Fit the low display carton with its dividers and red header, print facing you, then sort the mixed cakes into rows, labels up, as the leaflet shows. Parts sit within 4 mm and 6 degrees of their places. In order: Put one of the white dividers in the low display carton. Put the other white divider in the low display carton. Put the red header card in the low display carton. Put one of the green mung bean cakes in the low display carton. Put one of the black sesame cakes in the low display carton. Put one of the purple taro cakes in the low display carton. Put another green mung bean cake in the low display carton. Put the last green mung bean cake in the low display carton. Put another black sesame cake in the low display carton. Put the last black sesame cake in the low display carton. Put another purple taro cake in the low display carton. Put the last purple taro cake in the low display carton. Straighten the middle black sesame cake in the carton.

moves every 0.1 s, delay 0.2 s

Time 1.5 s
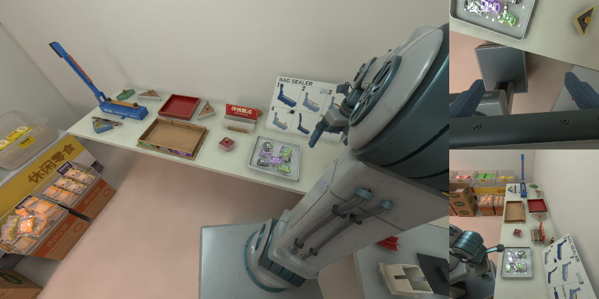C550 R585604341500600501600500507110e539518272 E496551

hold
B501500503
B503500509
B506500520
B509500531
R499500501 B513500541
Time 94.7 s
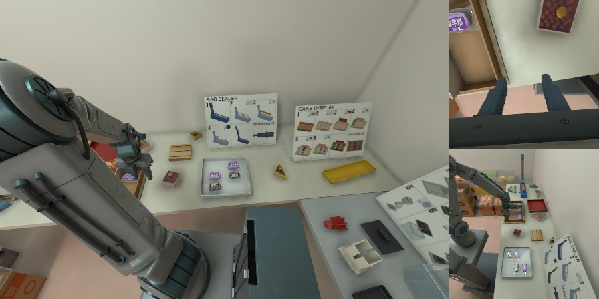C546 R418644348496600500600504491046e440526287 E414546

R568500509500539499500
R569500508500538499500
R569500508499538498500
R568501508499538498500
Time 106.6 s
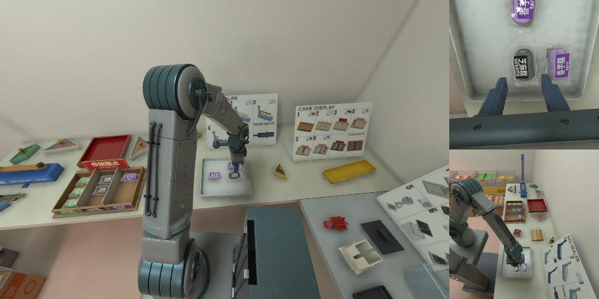C546 R511661374500600500489500599046e476539325 E414546

hold
hold
R500510500500500500505
R500520501500501500500
R500528501
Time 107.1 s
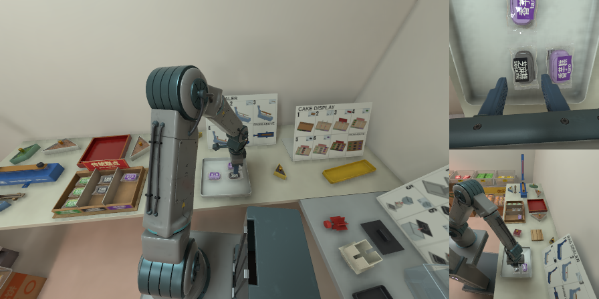C546 R510662374500600500489500599046e476539325 E414546

R500528501
R500525500e504514515
R500519500e503511512
R500511500e502506507
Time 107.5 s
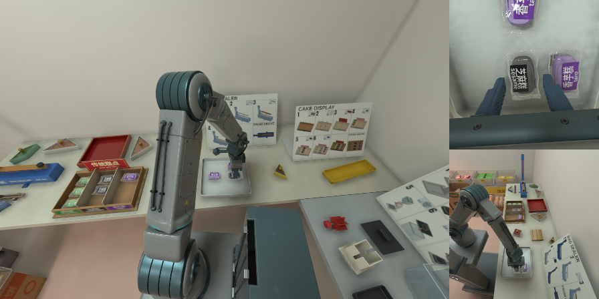C546 R510672375500600500490500599051e479544331 E414546

Re501502502
R500500500
hold
hold
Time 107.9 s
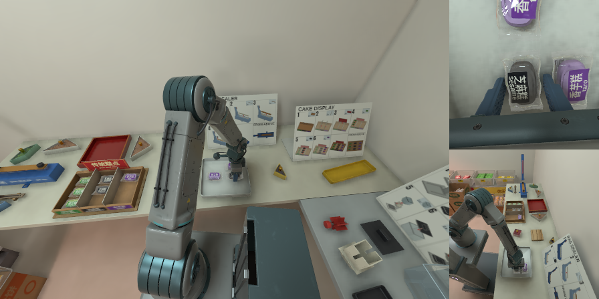C546 R511677375500600500490500599051e479547334 E414546

R500500500500500500485
hold
hold
hold
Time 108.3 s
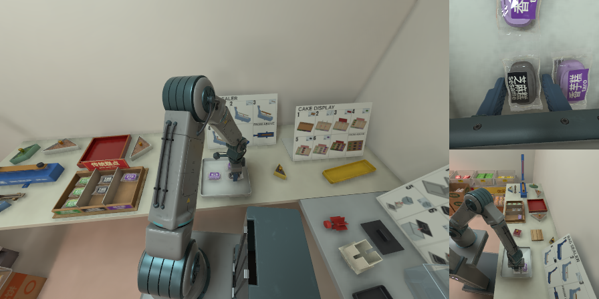C546 R510677375500600500490500599049e479547334 E414546

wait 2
R500486500
R500470500
R500451500
R499442499
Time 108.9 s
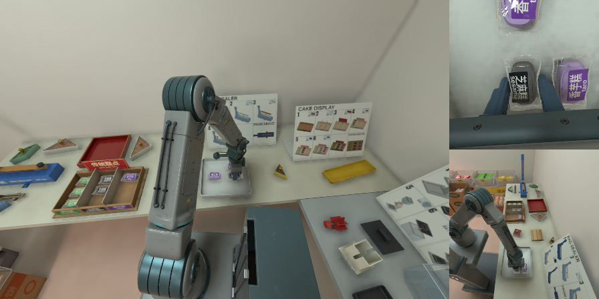C546 R510676375500600500490500599037e479546333 E414546

R489438498
R476443494499500500500
R457460490
R444479487
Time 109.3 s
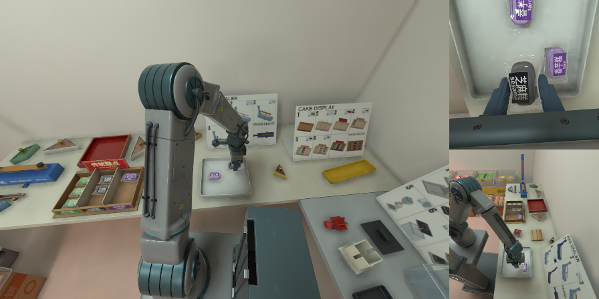C546 R509654375500600501490499599037e474535321 E414546

R435493485498500500500
R433498485
R433500485
R433500485499500500500
